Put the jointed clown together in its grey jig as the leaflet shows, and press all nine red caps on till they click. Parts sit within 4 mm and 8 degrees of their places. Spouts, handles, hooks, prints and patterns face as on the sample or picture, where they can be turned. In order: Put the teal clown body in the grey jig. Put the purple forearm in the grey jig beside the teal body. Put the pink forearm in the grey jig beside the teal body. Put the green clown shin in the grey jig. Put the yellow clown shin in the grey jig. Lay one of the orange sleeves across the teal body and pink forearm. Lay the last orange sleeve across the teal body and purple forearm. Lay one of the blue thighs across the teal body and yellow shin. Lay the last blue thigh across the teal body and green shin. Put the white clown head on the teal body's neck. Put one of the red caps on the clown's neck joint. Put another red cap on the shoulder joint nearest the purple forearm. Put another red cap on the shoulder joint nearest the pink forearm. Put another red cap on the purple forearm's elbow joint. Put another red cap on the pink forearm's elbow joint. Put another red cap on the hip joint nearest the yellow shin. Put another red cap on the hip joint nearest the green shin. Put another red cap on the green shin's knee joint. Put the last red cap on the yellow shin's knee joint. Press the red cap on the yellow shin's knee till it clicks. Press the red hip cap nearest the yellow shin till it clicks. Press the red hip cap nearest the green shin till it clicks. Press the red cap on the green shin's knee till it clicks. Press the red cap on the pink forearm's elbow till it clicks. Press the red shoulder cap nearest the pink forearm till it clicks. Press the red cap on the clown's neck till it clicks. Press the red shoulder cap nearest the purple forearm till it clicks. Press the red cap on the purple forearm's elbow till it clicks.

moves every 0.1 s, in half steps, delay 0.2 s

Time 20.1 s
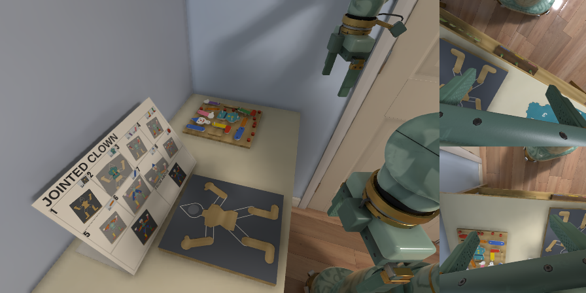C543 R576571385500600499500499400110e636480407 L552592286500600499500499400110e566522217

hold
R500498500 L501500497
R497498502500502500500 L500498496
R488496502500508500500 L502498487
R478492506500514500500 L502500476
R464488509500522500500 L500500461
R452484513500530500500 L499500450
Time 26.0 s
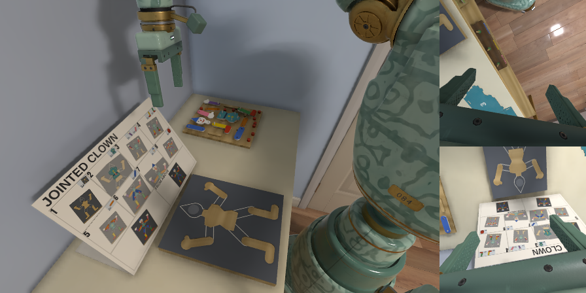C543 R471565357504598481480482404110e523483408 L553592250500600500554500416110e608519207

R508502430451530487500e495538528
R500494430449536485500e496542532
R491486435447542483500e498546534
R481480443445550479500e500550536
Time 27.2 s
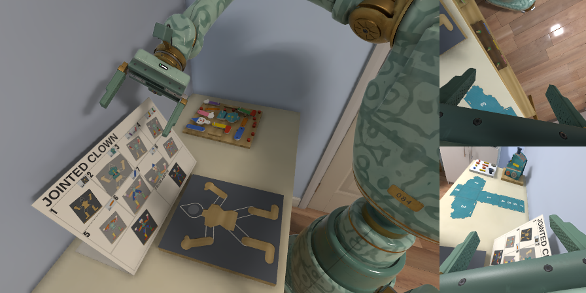C543 R458563333461540417412459522110e524511427 L553592250500600500554500416110e608519207

R491580606485578443500e538558538
R502574610503568450500e538550534
R511552607518552463500e537542530
R519534599529534471500e531534524
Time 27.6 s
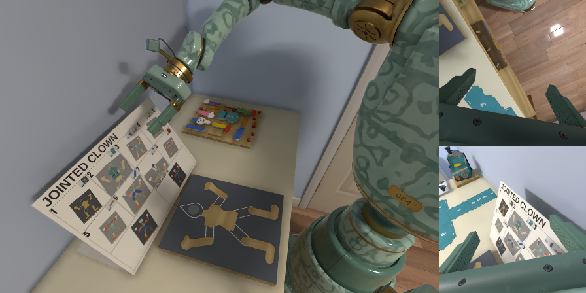C543 R451578353436550441433501574110e531523436 L553592250500600500554500416110e608519206

R525522591535520474500e529528517
R536516584537510472500e525530513
R548512575536500470500
R561510567534492468500
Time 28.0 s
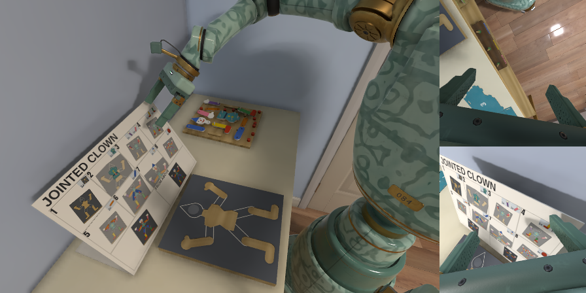C543 R455586374438573471457500590110e538531441 L553592250500600500554500416110e608519207

R567506559532486468500e524526509
R570500552528478467500e522526507
R568496545524472469500e520526505
R566494543519470471500e522526505
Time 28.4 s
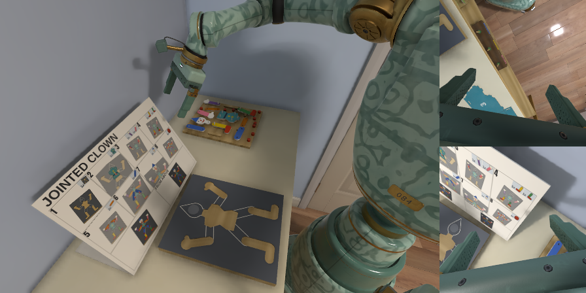C543 R467589388457590488451489587110e544537443 L553592250500600500554500416110e608519207

R562490539515468473500e518522503
R556488535513464475500e514520501
R552488533513462479500e514520501
R545488530511464483500e514518501
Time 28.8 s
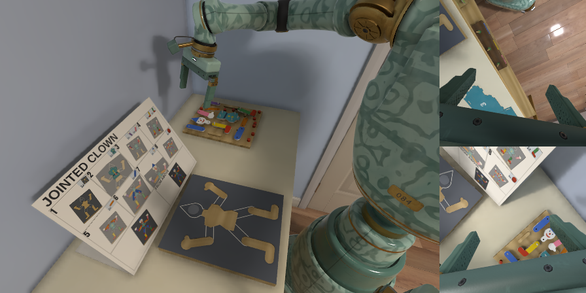C543 R481588397479598494432490572110e549543445 L553592250500600500554500416110e608519206

R539488528509466486500e514516501
R531488526507468488500e512514501
R525490523504472490500e508514498
R519492519504474492500e506512498
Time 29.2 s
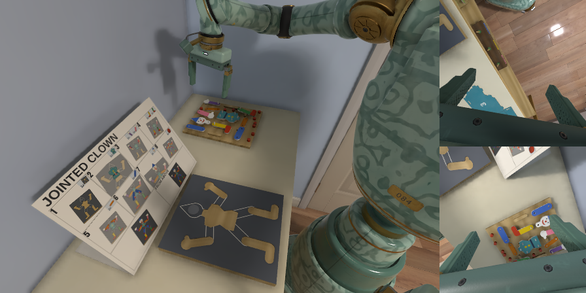C543 R491585404493600497414495551110e553548445 L553592250500600500554500416110e608519207

R515494515502478496500e506510498
R511494513502484496500e506506500
R509496510502488498500e506504500
R506498506502492498500e502502500
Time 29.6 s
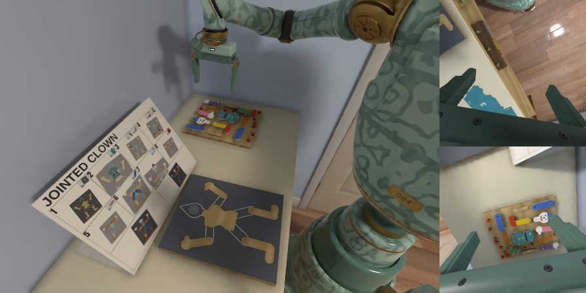C543 R496584408499600499406499533110e555551444 L553592250500600500554499416110e608519206

hold
R500498500
hold
hold
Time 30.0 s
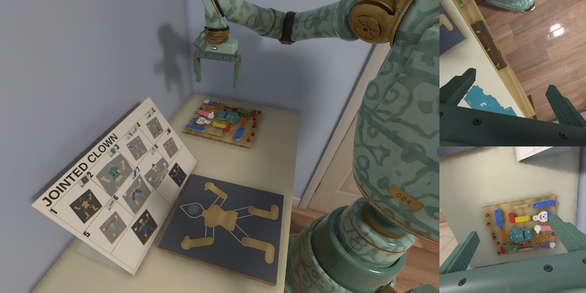C543 R497584409500600500404500527110e555552444 L553592250500600500554499416110e608519206

hold
R500506500 L500506500
R500520500e504506504 L500522500e496512500
R500538498e504514508 L500540500e492524498
R500550498e504528506 L500550500e490536496
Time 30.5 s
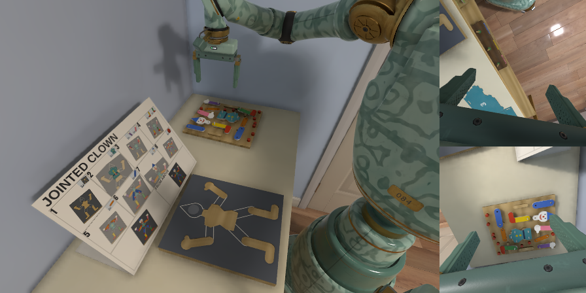C543 R497584409500600500404500528110e555552444 L553592250500600500554500416110e608519207

R500550500e504536502 L500550500e490540494
R500544500e502536500 L500544500e492538494
R502540500e502534500 L502538500e492536494
R502532500e502530502 L502530500e494530494
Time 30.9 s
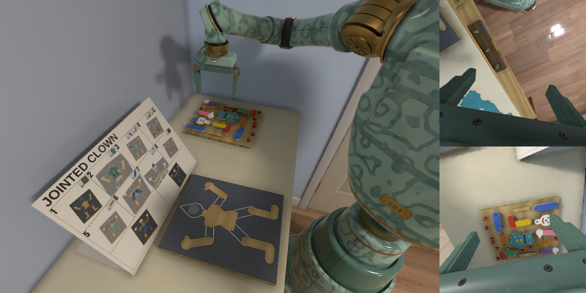C543 R497594409500600500404500528110e556557445 L553602250500600500554499416110e606526206

R502518500e502520502 L502518500e496518494
Re500506502
hold
R502500502 L502498500
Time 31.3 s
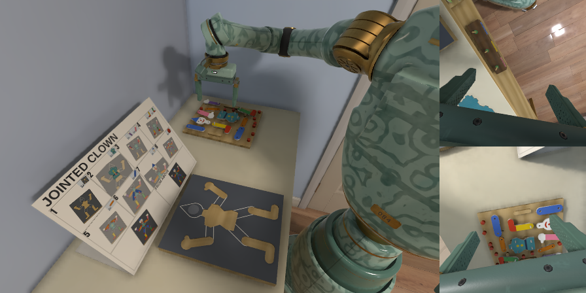C543 R497601409500600500404500528110e556563446 L553609250500600500554499416110e605532204

hold
R500500500500500500460
R500498500500500500460
R502498502500502500463
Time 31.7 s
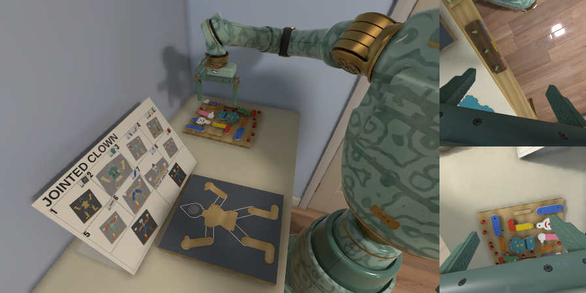C543 R497600409500600500404500528110e556563446 L553609250500600500554500416110e605532204

R504496508500508500500
R505494514500516500500
R507492522500524500500
R507492528500532500500
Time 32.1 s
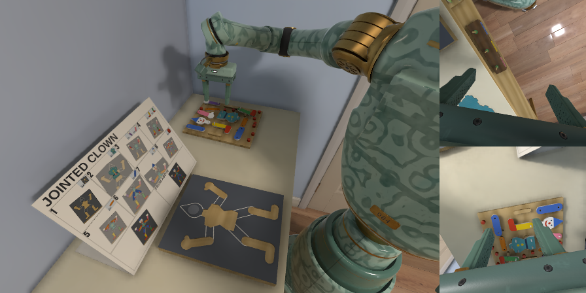C543 R497600410500600500405500530061e557563446 L553609250500600500554500416110e605532204

R508492532500538500500
R508494534500538500500
R510498535500538500500
R510500535500538500500
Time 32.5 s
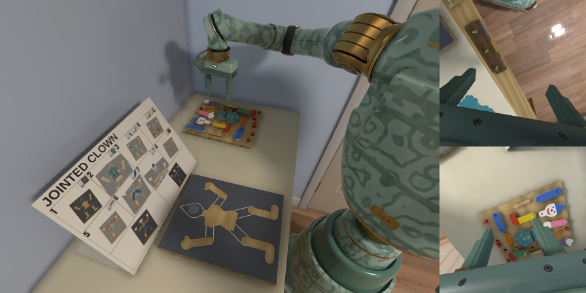C543 R499598415500600500414500551061e560562447 L553609250500600500554500416110e605532204

R508498534500538500500
R508498534500538500500
R508500534500538500500
R510500535500538500500
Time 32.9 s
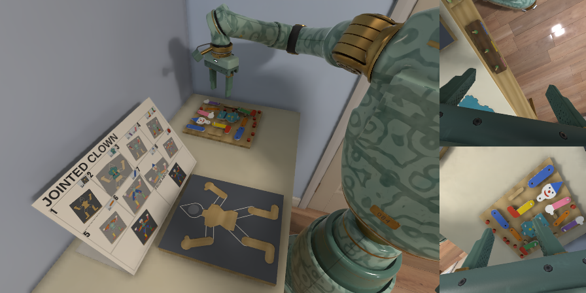C543 R501598423500600500432500573061e565562448 L553609250500600500554500416110e605532204

R510500535500538500500e516510499
R508500534500538500500e514512499
R508500534500538500500e516504501
R508500534502540500500e516496503
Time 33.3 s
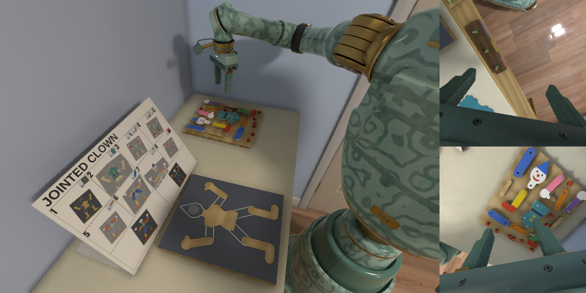C543 R503598431500600500455500589061e569562449 L553609250500600500554500416110e605532204

R510500535502538500500
R510504535500538500500
R508516534500538500500
R508534534500538500500
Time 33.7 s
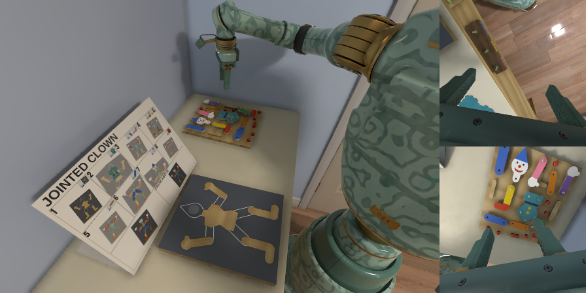C543 R504598438500600500483500599061e573562449 L553609250500600500554500416110e605532204

R508556534500538500500
R508572534500538500500
R508580530502532500500
R507584524502526500500
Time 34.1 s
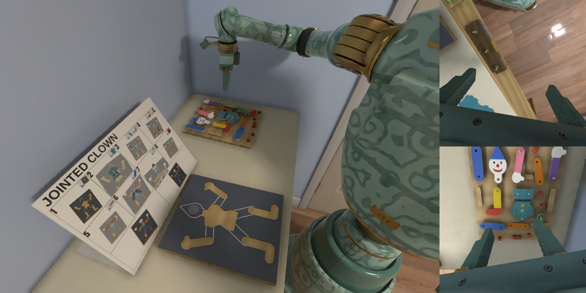C543 R506605445500600499511501599061e576565448 L553609250500600500554500416110e605532204

R505584516500518500500e505556474
R502576508500510500500e501554472
R502560502
R500542500
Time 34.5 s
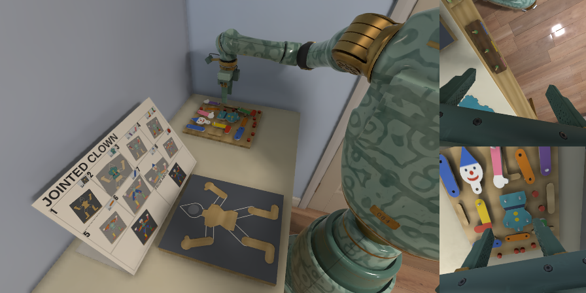C543 R507623451501600499531500595061e578576444 L553609250500600500554500416110e605532204

R500524500
hold
hold
hold
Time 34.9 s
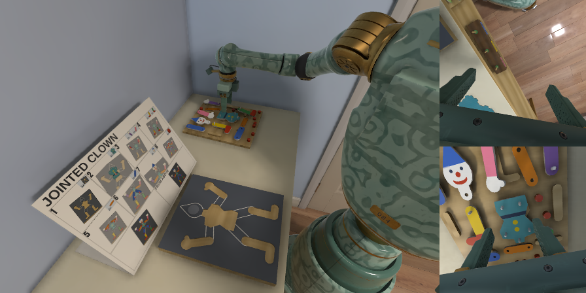C543 R507633451501600500533500595061e578582440 L553609250500600500554499416110e605532204

hold
R502508502
R504518502
R504530502
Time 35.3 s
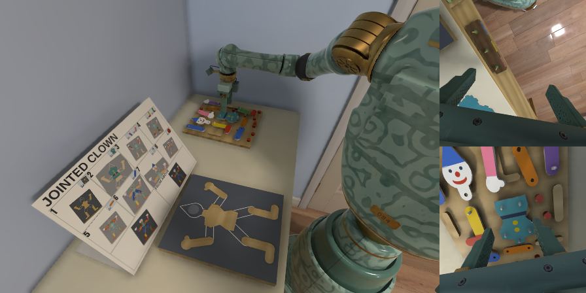C543 R507633451501600500532500595061e578582440 L553609250500600500554500416110e605532204

R502536502
R500536502
R500532502
R502524500
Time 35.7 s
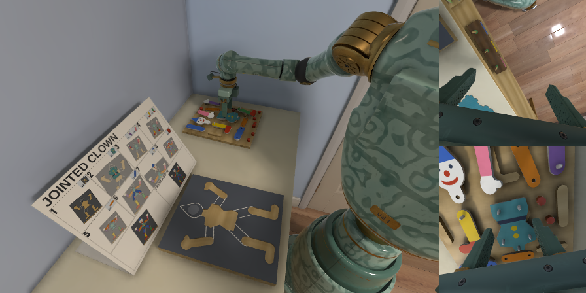C543 R508640451501600500532500595061e578585438 L553609250500600500554500416110e605532204

R502514500
R500506500
R500502500
hold
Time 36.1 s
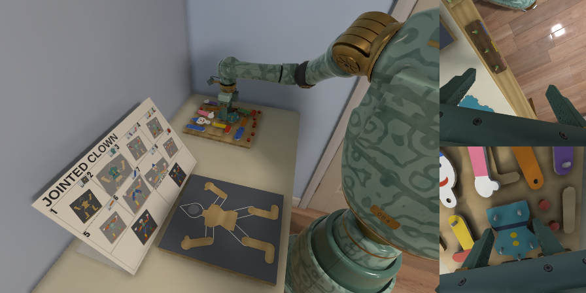C543 R508645451501600500532500595061e578588437 L553609250500600500554500416110e605532204

R500500500500500502497
R500500500500500502496
hold
hold
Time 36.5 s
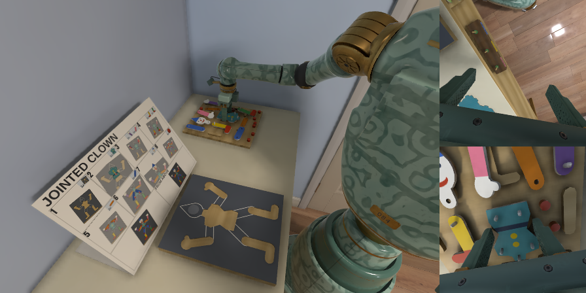C543 R508645451500600500532500595061e578588436 L553609250500600500554500416110e605532204

hold
R502498500500500500497
hold
R500500500500500500497
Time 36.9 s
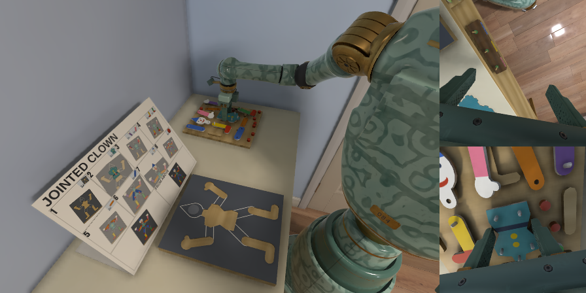C543 R508645451500600500532500595054e578588436 L553609250500600500554499416110e605532204

R500500500
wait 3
R500492500
R502484500
R504472500e504492506
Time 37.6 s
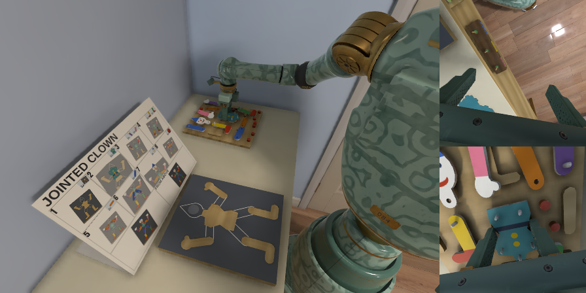C543 R508645451500600500532500595052e578588436 L553609250500600500554500416110e605532204

R510464499500502500500e510490508
R524462491500506498500
R541464482500510500500
R556470469500520500500
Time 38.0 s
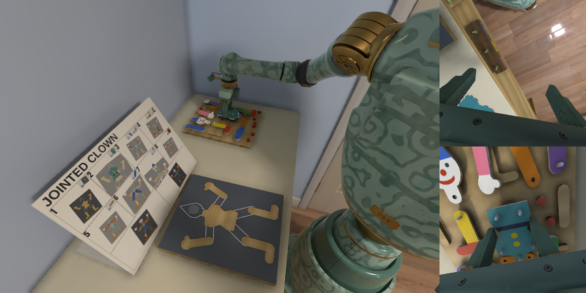C543 R509640451500600500533500594052e580586438 L553609250500600500554499416110e605532204

R564480457500528500500
R563490447498534500500
R555498445498538500500e555494489
R545502442498540498500e543498488
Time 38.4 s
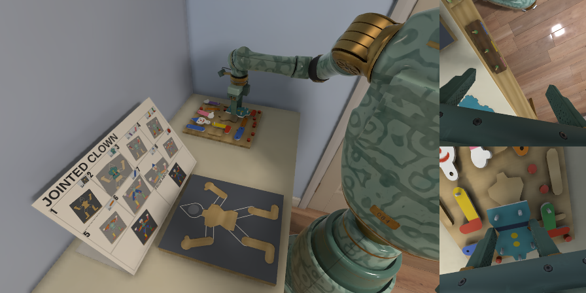C543 R520633445500600501546500589052e591583439 L553609250500600500554499416110e605532204

R539502442498540498500e535496490
R533500444498538500500e528492493
R527500443498538500500e522494495
R521500443498540500500e514500495
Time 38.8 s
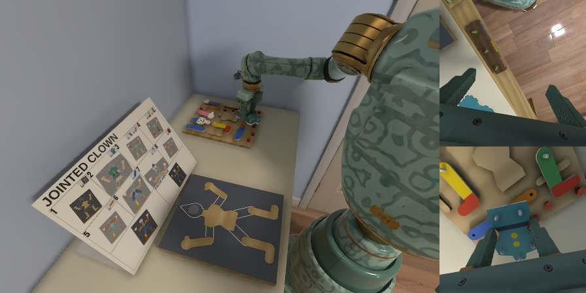C543 R530633433500600500569500572052e602582436 L553609250500600500554499416110e605532204

R517500445500540500500
R513500445500538500500
R509500444498538500500
R505500446498540500500
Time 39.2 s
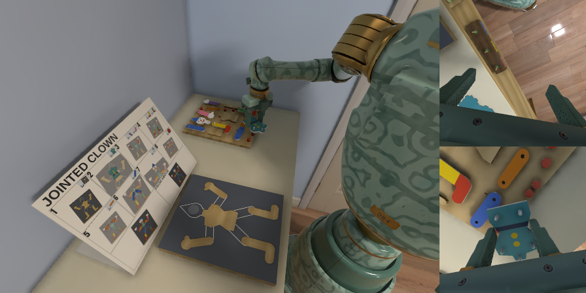C543 R534633421499600500587501550052e605581435 L553609250500600500554499416110e605532204

R503500448500540498500
R501500446500540498500e472508507
R497500444498538500500e468512504
R493498446498538502500e462508506
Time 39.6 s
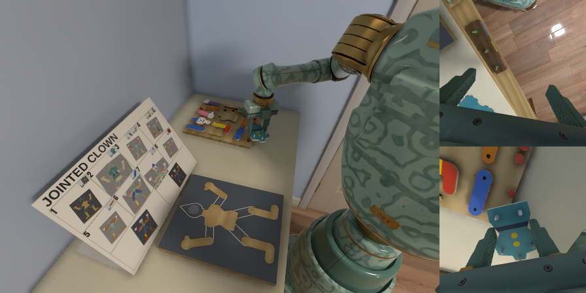C543 R536633410499600501597500523052e602580437 L553609250500600500554499416110e605532204

R491498447500540500500e455506512
R489498447500540500500
R487500445498540500500
R485500445498540500500
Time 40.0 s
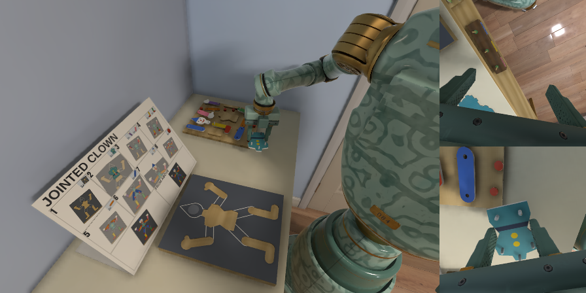C543 R534633398499600501600501494052e594582438 L553609250500600500554500416110e605532204

R485500447498540500500
R483498449500540500500e428508496
R481498447500540500500e424510490
R479498447498538500500
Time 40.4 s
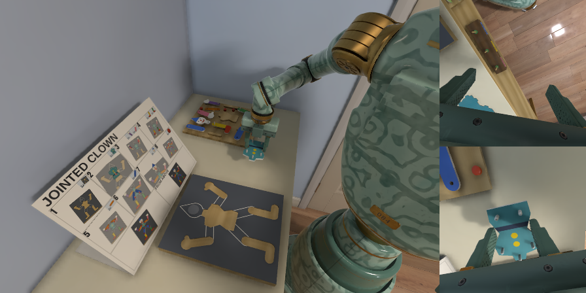C543 R531633386499600501594501465052e580583440 L553609250500600500554499416110e605532204

R479498447498540500500
R477498447500540500500
R477498447500540500500e427510470
R475498447498538500500
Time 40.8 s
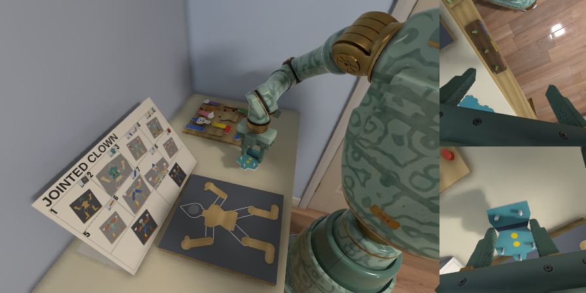C543 R527633375499600501580501440052e563584437 L553609250500600500554499416110e605532204

R475498447498540500500
R473498449498540500500
R473500447498540500500e456522452
R473500447498540502500e461526448
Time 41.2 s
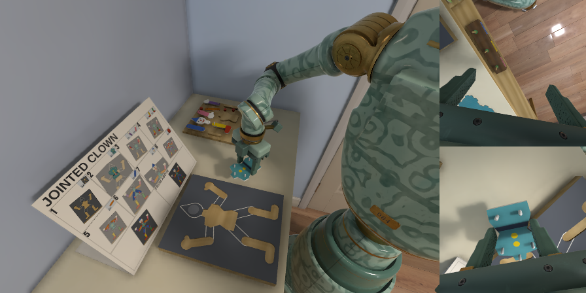C543 R521633363500600502559501419052e547586430 L553609250500600500554499416110e605532204

R473498447498538502500e463522448
R471498446498538500500e463516448
R471498446498540500500e465514446
R471498448500540500500e469512446
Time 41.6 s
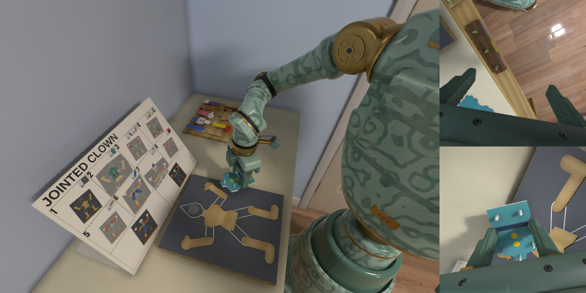C543 R515633352500600501534501406052e538591419 L553609250500600500554499416110e605532204

R473498449500538500500e471510446
R471498446498538500500e473508447
R471500448498538502500e475508449
R472504453500536502500e480510451
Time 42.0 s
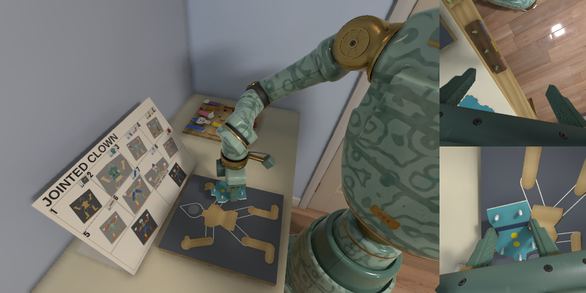C543 R509633341501600501505501400052e530593407 L553609250500600500554499416110e605532204

R478510457500532500500
R484516469498524500500
R489522481498514502500
R496526492500508502500
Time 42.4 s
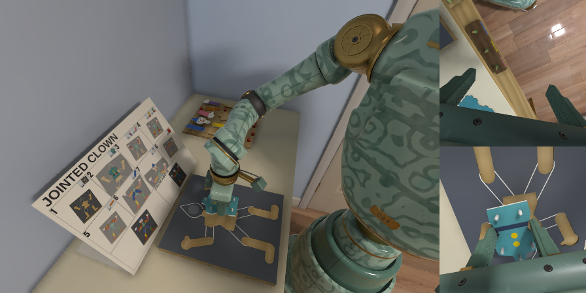C543 R503634330501600501479502402052e526595396 L553609250500600500554499416110e605532204

R500524496
R500520500
R500514502
hold
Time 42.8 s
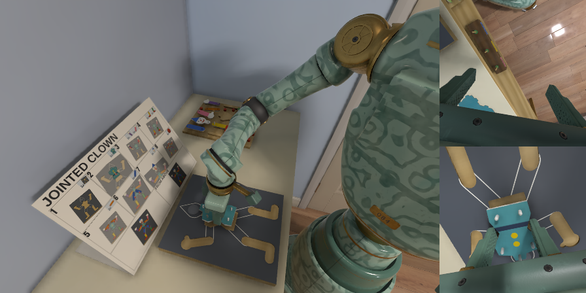C543 R501640327501600501471501404052e528598393 L553609250500600500554500416110e605532204

R500500500
hold
hold
hold
R504500500498498500500
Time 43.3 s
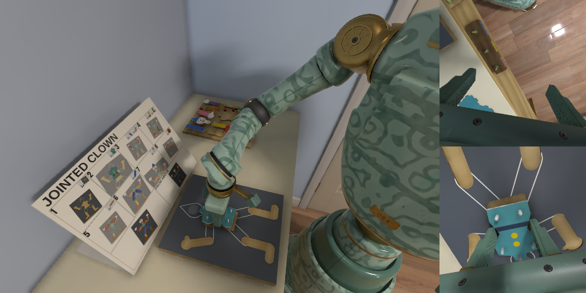C543 R501642327500600501471501404052e529599393 L553609250500600500554500416110e605532204

R508502498
R508504498500498500500
R508504498500496500500
R506506500e510508499
R502508500
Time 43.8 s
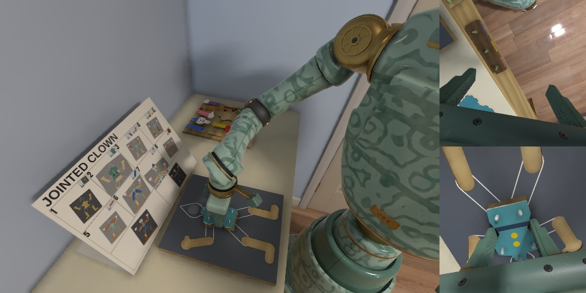C543 R502642327500600500473500404052e529599393 L553609250500600500554500416110e605532204

R500510500
R500508500
R502506500
R502504502
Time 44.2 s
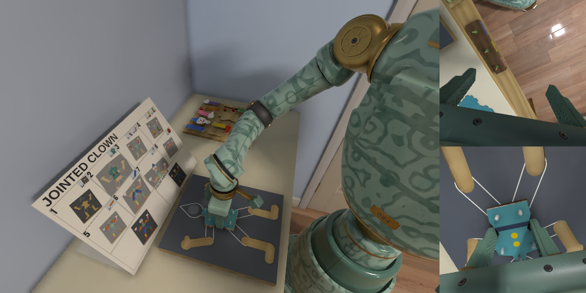C543 R503644327501600500474500403052e531601393 L553609250500600500554500416110e605532204

hold
hold
hold
R500500500500500500508
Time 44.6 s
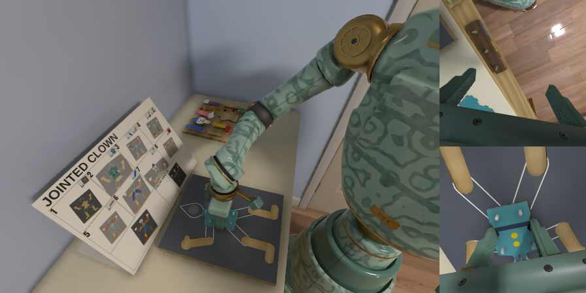C543 R503645327501600500474500403052e532601393 L553609250500600500554500416110e605532204

hold
hold
hold
R500494500
R500484500
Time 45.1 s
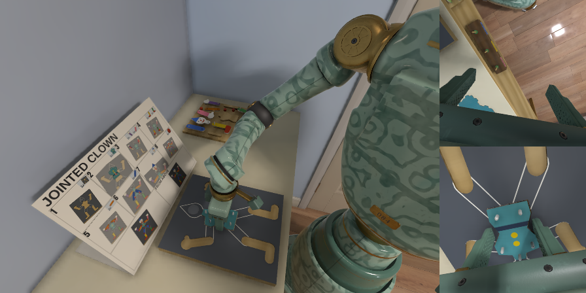C543 R503645327501600500474500403060e532601393 L553609250500600500554500416110e605532204

R500470500
R502456502
R502446508
R499444522e475468523
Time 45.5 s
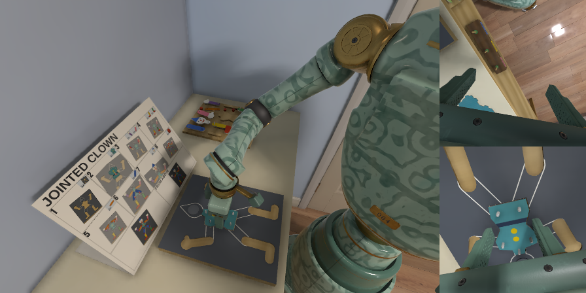C543 R503641327500600500474500403060e530600393 L553609250500600500554500416110e605532204

R496452544500502498497e486468541
R495464568500502498496
R493478590
R493490602500500500497e532468590
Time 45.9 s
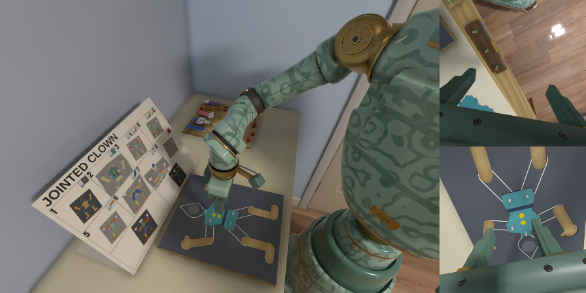C543 R502630334501600500473500404056e525593399 L553609250500600500554500416110e605532204

R493498608e546470588
R492500612500502500497e550464587
R492500610e552462581
R492500610502502500497e557466571
